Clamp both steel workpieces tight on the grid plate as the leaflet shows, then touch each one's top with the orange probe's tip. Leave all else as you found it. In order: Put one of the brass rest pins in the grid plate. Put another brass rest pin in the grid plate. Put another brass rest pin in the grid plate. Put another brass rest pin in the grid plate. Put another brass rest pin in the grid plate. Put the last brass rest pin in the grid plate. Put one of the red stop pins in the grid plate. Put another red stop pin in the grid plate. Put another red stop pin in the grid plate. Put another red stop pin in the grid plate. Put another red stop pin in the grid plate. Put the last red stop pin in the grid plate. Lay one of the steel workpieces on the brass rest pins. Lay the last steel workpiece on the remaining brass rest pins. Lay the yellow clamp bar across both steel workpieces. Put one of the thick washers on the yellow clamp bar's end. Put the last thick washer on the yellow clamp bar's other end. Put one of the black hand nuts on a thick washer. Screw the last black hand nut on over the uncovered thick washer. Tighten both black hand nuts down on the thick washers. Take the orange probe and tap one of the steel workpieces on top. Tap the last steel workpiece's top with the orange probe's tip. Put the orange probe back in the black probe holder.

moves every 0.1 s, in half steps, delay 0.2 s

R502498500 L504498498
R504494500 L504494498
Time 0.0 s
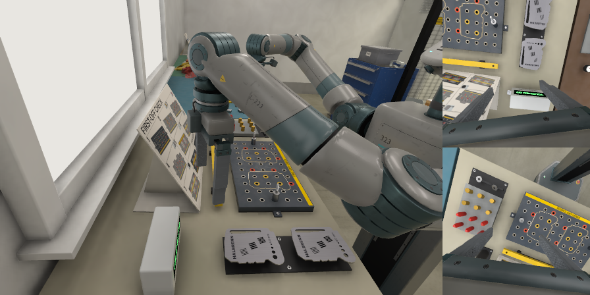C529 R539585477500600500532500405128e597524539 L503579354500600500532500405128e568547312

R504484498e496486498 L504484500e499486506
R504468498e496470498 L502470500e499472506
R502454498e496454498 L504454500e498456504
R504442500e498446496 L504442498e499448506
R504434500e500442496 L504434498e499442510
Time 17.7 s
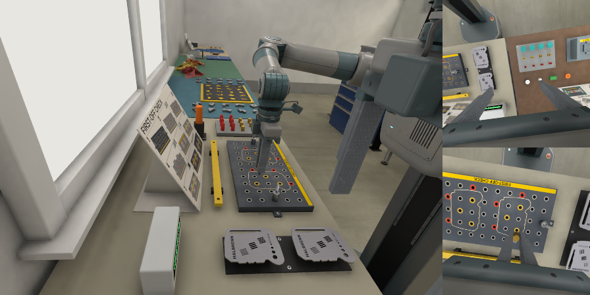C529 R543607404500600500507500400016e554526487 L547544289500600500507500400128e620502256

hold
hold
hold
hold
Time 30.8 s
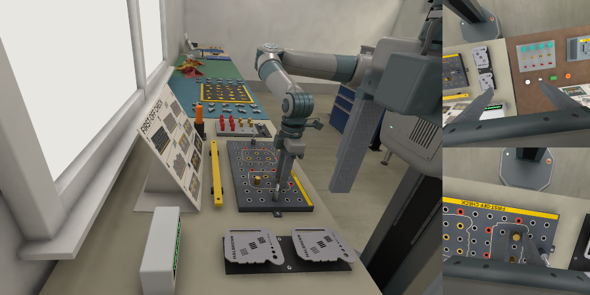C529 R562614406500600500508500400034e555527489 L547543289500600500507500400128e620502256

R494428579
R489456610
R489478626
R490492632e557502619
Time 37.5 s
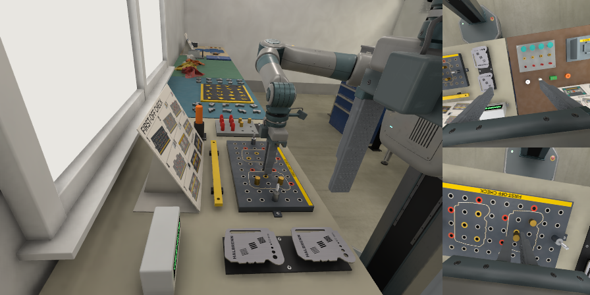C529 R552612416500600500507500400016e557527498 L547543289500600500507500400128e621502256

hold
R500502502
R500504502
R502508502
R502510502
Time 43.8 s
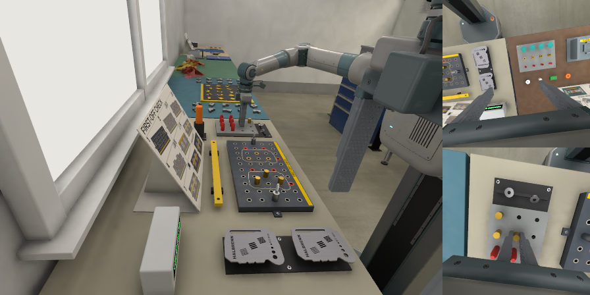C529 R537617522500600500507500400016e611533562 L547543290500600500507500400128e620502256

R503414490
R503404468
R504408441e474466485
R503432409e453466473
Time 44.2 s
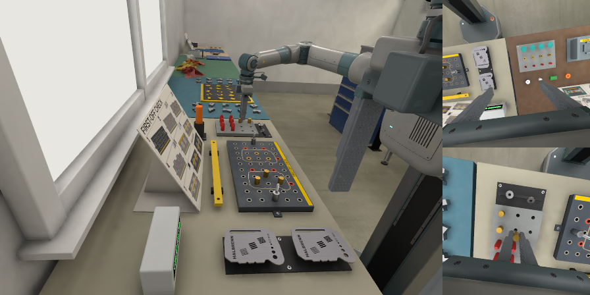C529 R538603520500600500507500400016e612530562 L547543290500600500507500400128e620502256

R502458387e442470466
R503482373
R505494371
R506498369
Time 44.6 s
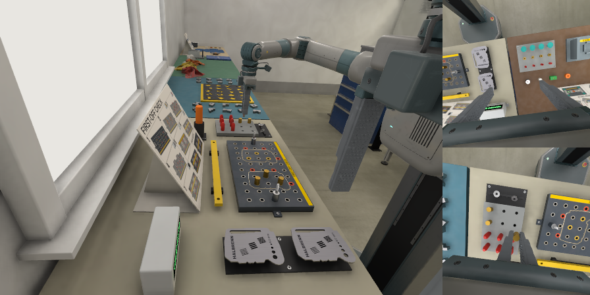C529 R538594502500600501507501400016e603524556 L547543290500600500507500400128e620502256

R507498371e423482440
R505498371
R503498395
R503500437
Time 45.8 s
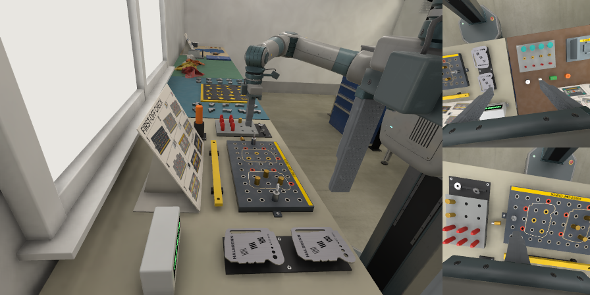C529 R539594471500600501507501400000e585521542 L547543289500600500507500400128e620502256

R500510516509532511500
R498510518509538513500
R498512520509540513500
R498512520509542513500
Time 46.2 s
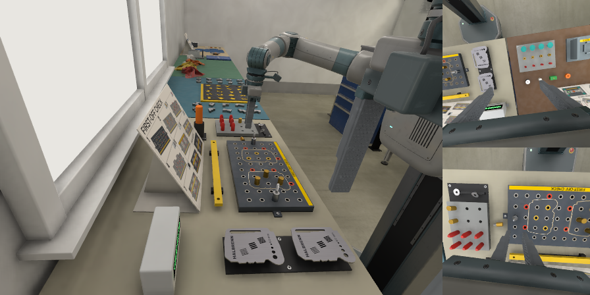C529 R538596473495600505490505401032e585521542 L547543290500600500507500400128e620502256

R498512520509542513500
R498510520511540513500
R500510520511540513500e491494491
R500510520511540513500
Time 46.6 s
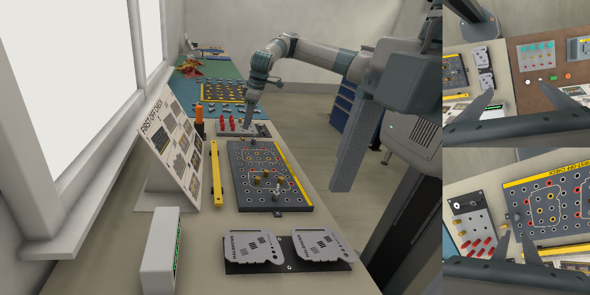C529 R537598477490599513464509407032e585522542 L547543290500600500507500400128e620502256

R500510520510542515500
R500512522510542515500
R500512522509540513500
R500510522511540513500
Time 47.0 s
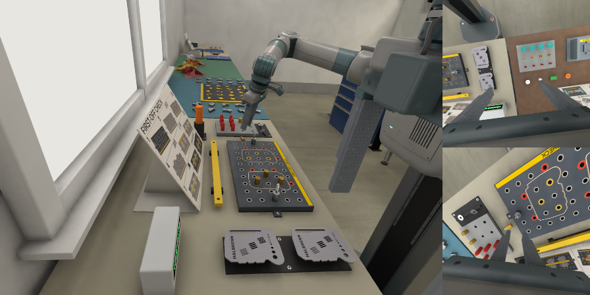C529 R537601480486596523441510420032e584521540 L547543289500600500507500400128e620502256

R500510520511540513500
R502510520511542513500
R502512520509542513500
R502512522509540513500
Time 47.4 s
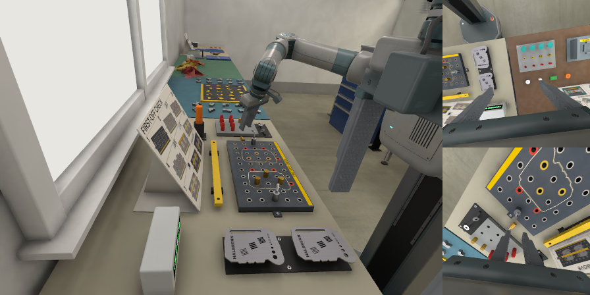C529 R537603484486593533422510438032e581522538 L547543289500600500507500400128e620502256

R502512520510540515500
R504510518510540515500e479506476
R504512516511540513500e477502474
R504514516511540513500e477506474
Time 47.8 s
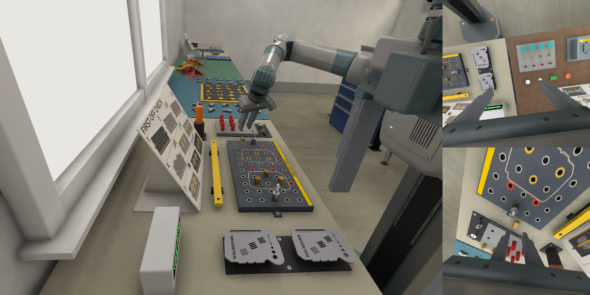C529 R537605487487590542408505460032e578524535 L547543290500600500507500400128e620502256

R504526516509532509500
R504538518505524508500
R503546514
R503546508
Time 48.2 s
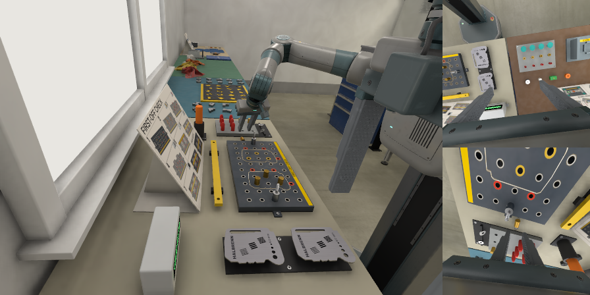C529 R537610490491587549402501481032e575526532 L547543289500600500507500400128e620502256

R500530502
R502514500
R502502500500500502500
hold
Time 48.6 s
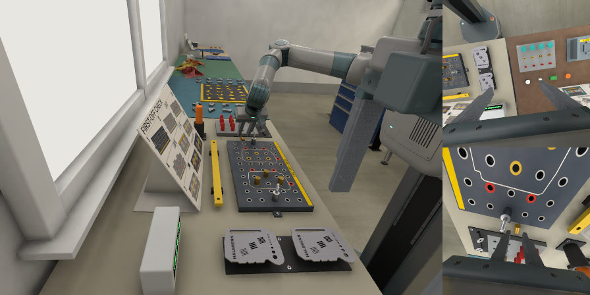C529 R537616491492587549402501483032e575530532 L547543289500600500507500400128e620502256

R502498502
hold
hold
hold
R502498504
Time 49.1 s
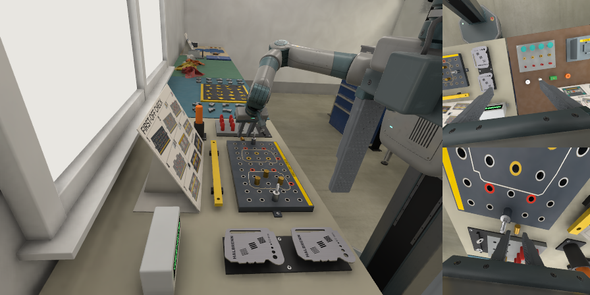C529 R537616491491587549401500483032e575530532 L547543289500600500507500400128e620502256

hold
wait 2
R500510500
R500522498
R502532498
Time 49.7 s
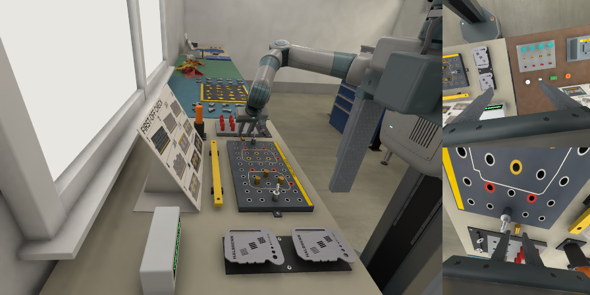C529 R537616491491587549401500483032e575530532 L547543289500600500507500400128e620502256

R502530498
R502520500
hold
hold
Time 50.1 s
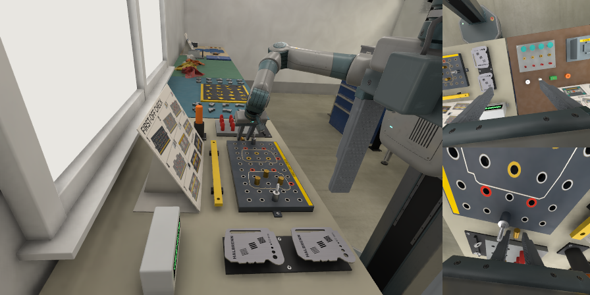C529 R537621491491587549401500483032e574533531 L547543289500600500507500400128e620502256

R502500502500500498468
hold
hold
hold
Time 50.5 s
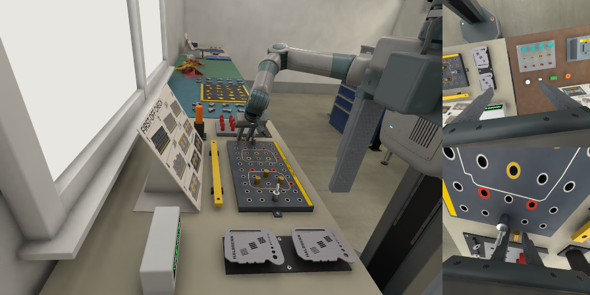C529 R537622491492587549401500483017e574533531 L547543289500600500507500400128e620502256

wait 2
R502480502
R502462502498502502500
R502442498490504503500
R502436496482506504500
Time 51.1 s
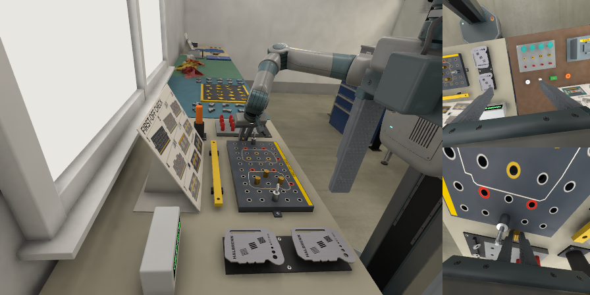C529 R537620491492587549402501483016e574532531 L546543289500600500507500400128e620502256

R501434492472510505500
R503436488464512506500
R506440483460514506500
R510446477459514508500e553484549
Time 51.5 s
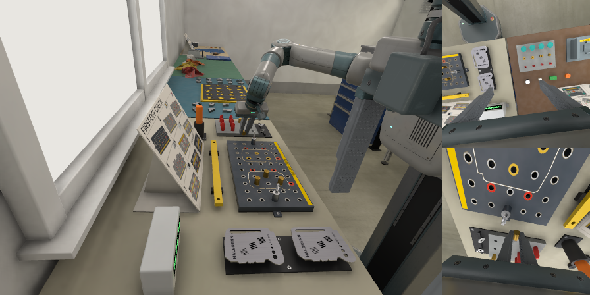C529 R537610490492592539401496487016e581527539 L547543289500600500507500400128e620502256

R513454470459516508500
R516458464457516509500
R522466458456514507500
R527472453456514507500
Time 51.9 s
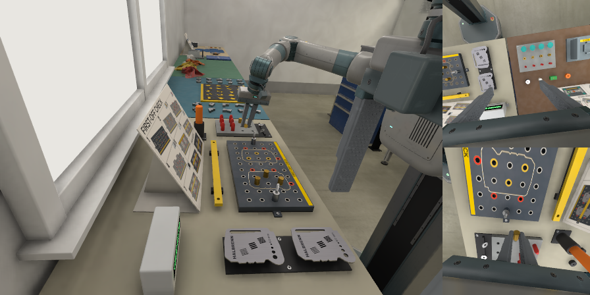C529 R538600485490598516401490498016e591525548 L547543290500600500507500400128e620502256

R531480447458514506500
R534486440459514508500
R535490436457514509500
R537492434457516509500
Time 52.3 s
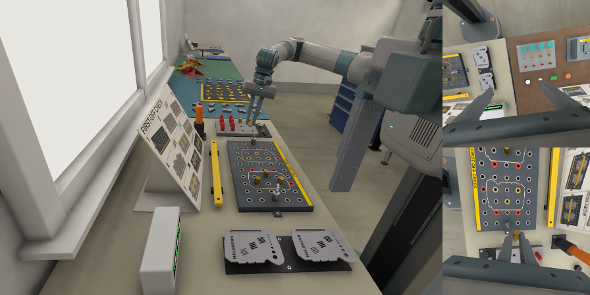C529 R543596477486599491401487510016e600528555 L547543290500600500507500400128e620502256

R539492434456516507500
R541494433456514507500
R539496434457514509500e549520527
R537500436457514509500
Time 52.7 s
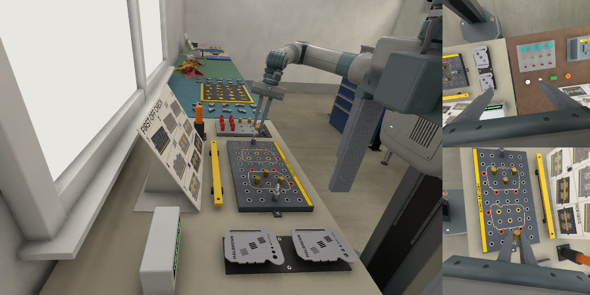C529 R549595465479592468404486523016e609532560 L547543290500600500507500400128e620502256

R534504440457514509500
R531510447457514509500
R525518455457514509500
R520524462457514509500
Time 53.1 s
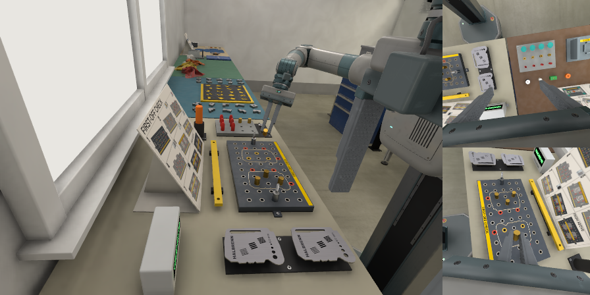C529 R555595454471580447407489535016e617536564 L547543290500600500507500400128e620502256

R515530470457514509500
R512536477459514508500
R509542487464512506500
R507548493474508505500
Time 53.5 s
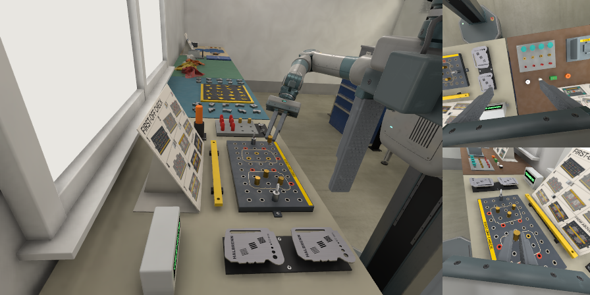C529 R558599447462562432411495546016e625543567 L547543290500600500507500400128e620502256

R506546497
R504542500494502501500
R502526500
R502512500
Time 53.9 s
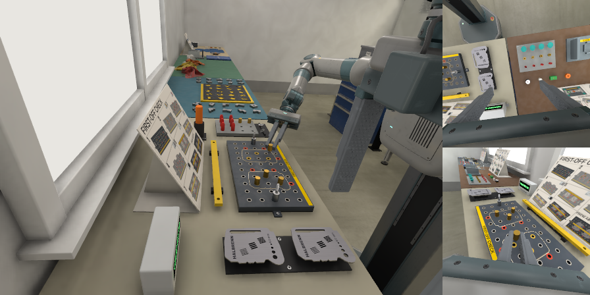C529 R559608446457550425413500550016e627548567 L547543290500600500507500400128e620502256

hold
hold
hold
hold
R502500498
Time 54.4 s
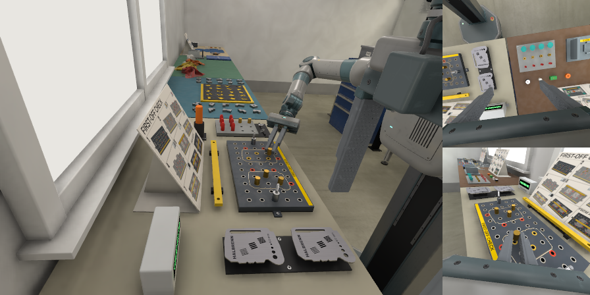C529 R559610446457550425414501550016e627549567 L547543290500600500507500400128e620502256

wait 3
R504500500
R504502500
R504506500
R502508500
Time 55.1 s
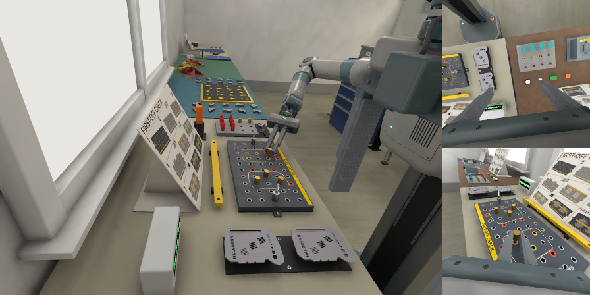C529 R559611445457550425414501550016e627549567 L547543290500600500507500400128e620502256

R502512500
R502516500
R504516500
R502514500
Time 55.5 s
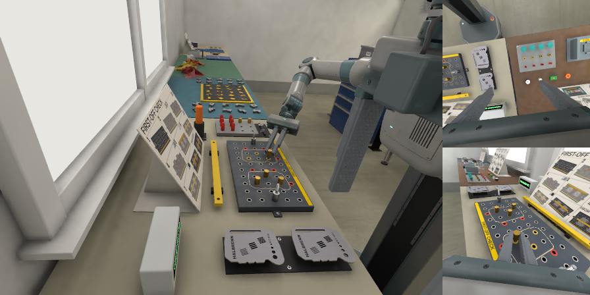C529 R559613445457550425414501550016e626551567 L547543290500600500507500400128e620502256

hold
hold
hold
R502500500500500500518
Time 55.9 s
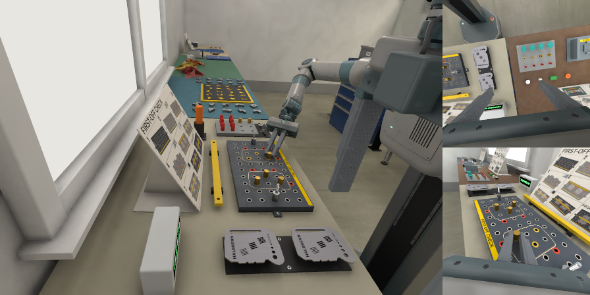C529 R559615445457550425414501550016e626552566 L547543290500600500507500400128e620502256

hold
hold
hold
R502496500
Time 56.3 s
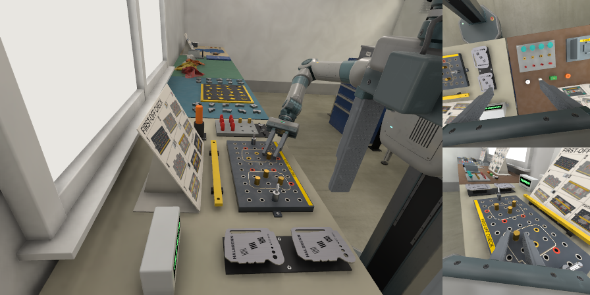C529 R559615445457550425414501550034e626552566 L547543290500600500507500400128e620502256

R502480500
R504460500500498502500
R504440500504492504500
R504432500509484507500
R504432502513478509500
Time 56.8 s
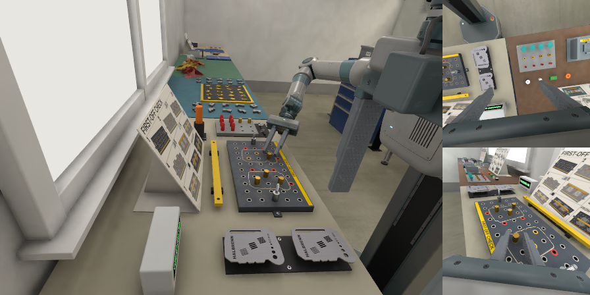C529 R559610446458550425413500549034e627549567 L547543290500600500507500400128e620502256

R504438504515472508500
R507444509517468510500
R506448517519466512500
R505454528519464512500
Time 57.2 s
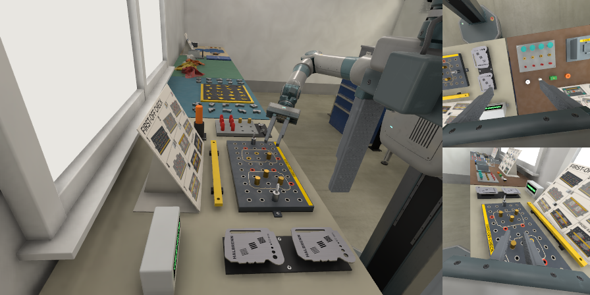C529 R559599447466555424407491535034e626541568 L547543290500600500507500400128e620502256

R504460536519462512500
R503470546519462512500
R502480554519462512500
R499488562519462512500
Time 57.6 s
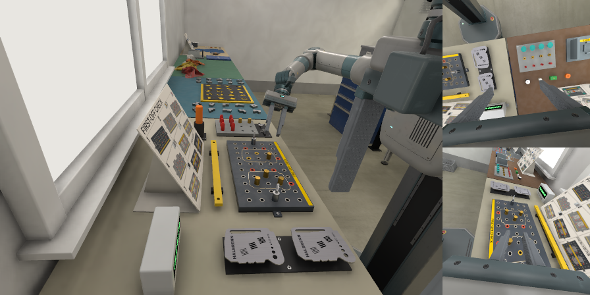C529 R560592453479563425403481512034e628537568 L547543290500600500507500400128e620502256

R497494571519462512500
R496498577519462512500
R494502579521462512500
R494504581522462514500
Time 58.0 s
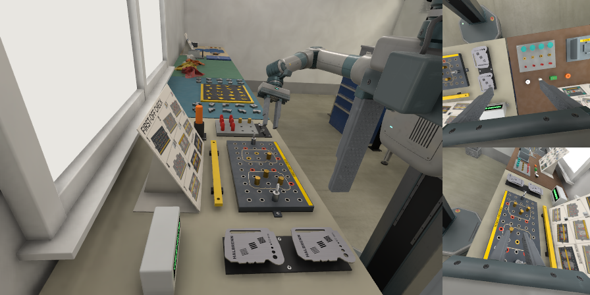C529 R559590465491570429405473486034e629536569 L547543290500600500507500400128e620502256

R492502581522462514500
R492502581522464514500
R492502581521464512500
R492504581521464512500
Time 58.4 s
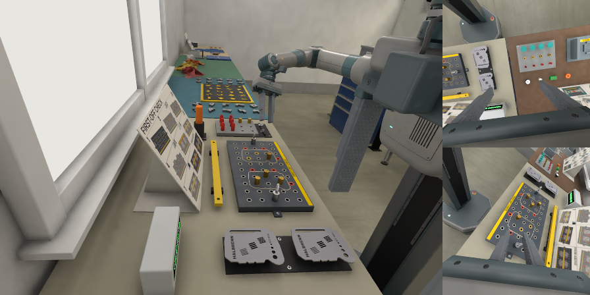C529 R557591479500578437413469461034e629536569 L547543290500600500507500400128e620502256

R493504583523462512500
R493504583524462514500
R491502583522464514500
R491502583522464514500
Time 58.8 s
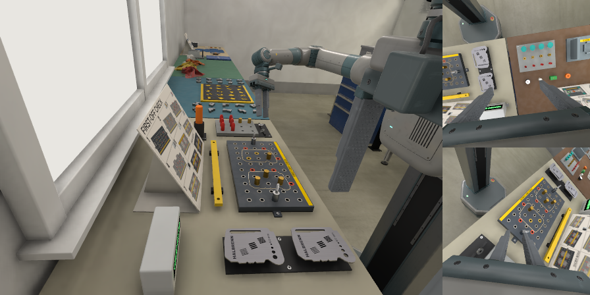C529 R556592494507585449427469439034e627535568 L547543290500600500507500400128e620502256

R491502583521464512500
R491502583523464512500
R489502584523464512500e489492495
R488504582524462514500e492492497
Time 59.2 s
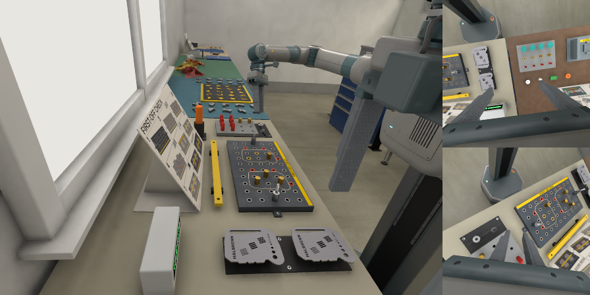C529 R554592509510592461445472421034e626535568 L547543290500600500507500400128e620502256

R490506577522462514500e496494498
R491512571522464514500e496498498
R491518565521464512500e498498498
R492526557522464514500
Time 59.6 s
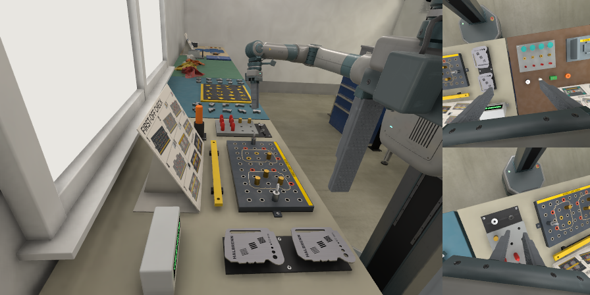C529 R551594523509597476468480408034e626534568 L547543290500600500507500400128e620502256

R493534547522464514500
R494544537522464514500
R495554529521462512500
R496562521519468510500
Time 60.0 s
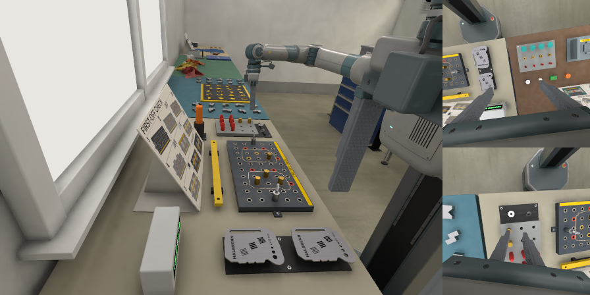C529 R550600532505599490490490401034e627534568 L547543290500600500507500400128e620502256

R499570510513478509500
R500568504509488507500
R502558502504494504500
R502540500
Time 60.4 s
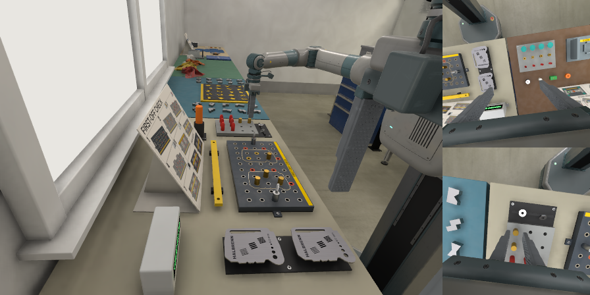C529 R549612535501600499506499400034e627536568 L547543290500600500507500400128e620502256

hold
hold
hold
hold
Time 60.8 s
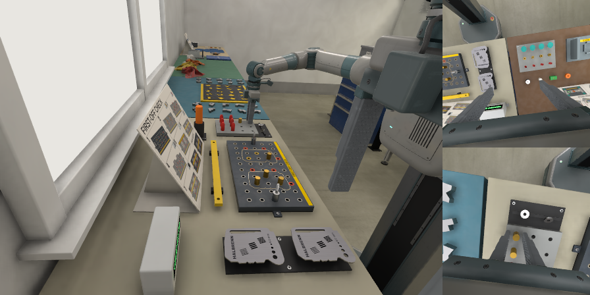C529 R549617535500600500508500400034e627538568 L547543290500600500507500400128e620502256

R502498500
R502498500500500500465
hold
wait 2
R502494498
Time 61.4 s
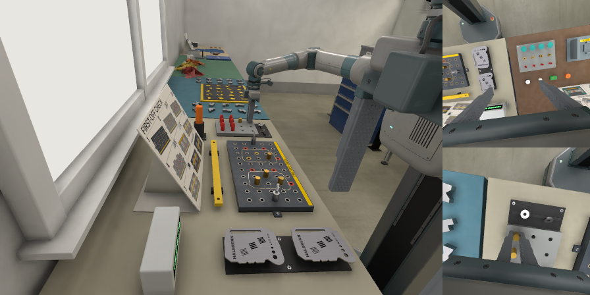C529 R549617535500600500508500400016e627538568 L547543290500600500507500400128e620502256

R502480498
R502458498
R502432498
R501412490
R498402466
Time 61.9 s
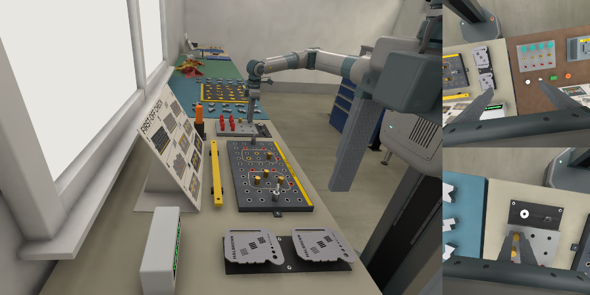C529 R549613535500600500508500400016e627537568 L547543290500600500507500400128e620502256

R496406438
R490432407e444480480
R488460385e427480472
R488484371e416484465
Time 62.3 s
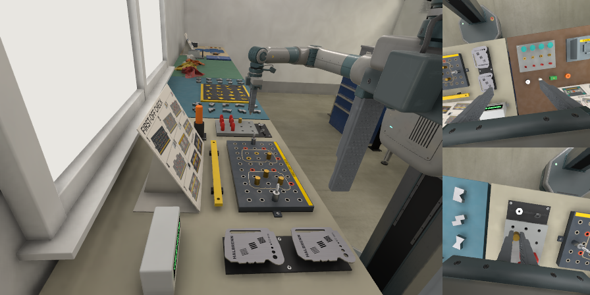C529 R548597528500600500508500400016e623534566 L547543290500600500507500400128e620502256

R488494367e415486461
R486498369
R486498369
R488496369
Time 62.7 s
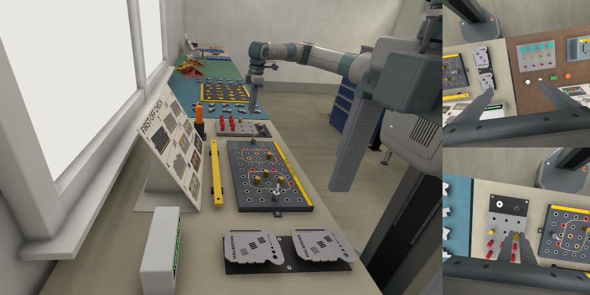C529 R546594506500600501508501400016e608531560 L547543290500600500507500400128e620503256

R488498369
R488498369
R488498369
R486498369e408488413
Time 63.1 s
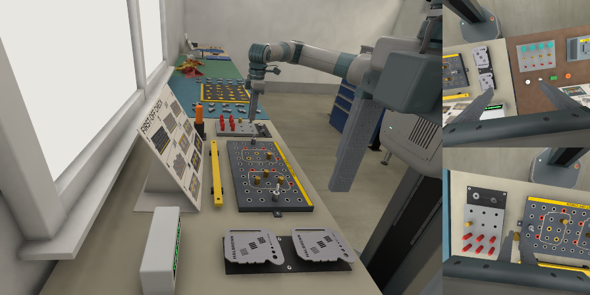C529 R543594482501600501507501400016e591530549 L547543290500600500507500400128e620503256

R486502369
R489518374
R490540386
R493566418
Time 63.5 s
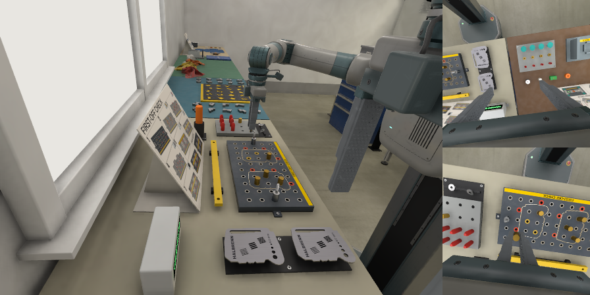C529 R540594459501600501508501400016e576528533 L547543289500600500507500400128e620502256

R497580450
R500574480
R501556494
R502530500
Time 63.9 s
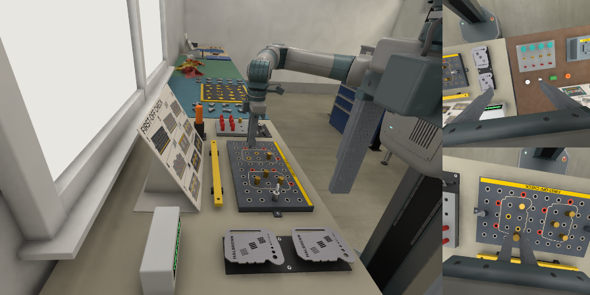C529 R539606445501600501508501400016e569535524 L546544289500600500507500400128e620502256

hold
hold
hold
hold
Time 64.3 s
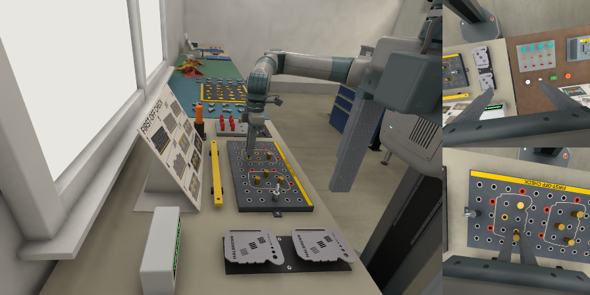C529 R539612444500600500508500400016e569538523 L547543289500600500507500400128e621502256

hold
R502498502
R502498504
hold
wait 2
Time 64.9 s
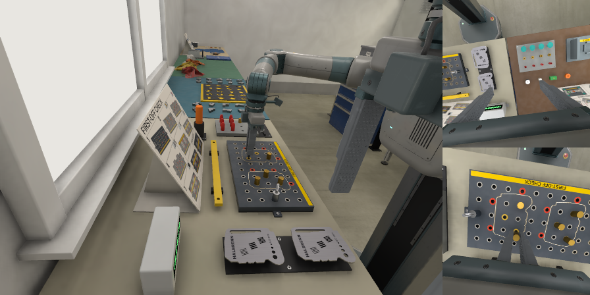C529 R539612444500600500508500400016e569538524 L547543289500600500507500400128e620502256

R502500502
R504504504
R504508504
R502512502
R502514502
R502516502
